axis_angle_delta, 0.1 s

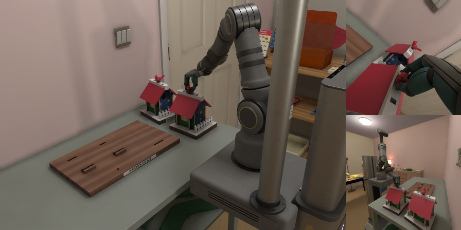R 476 -198 177, 11 3 -99, 99 -11 11, 5, tips 9 31 104, 19 47 106, 0 50 106. Base. Camera -310 777 688, 60 -66 -45, -75 -66 -3

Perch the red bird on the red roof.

position: -0.1 0.0 -0.1; rotation: 0.32 0.94 0.08 0.3; gripper: 0.0; thumb: 0.2 1.1 -0.4; index: -0.1 -0.8 -0.3; middle: 0.2 -0.4 -0.2
base: 0.0 0.0 0.0
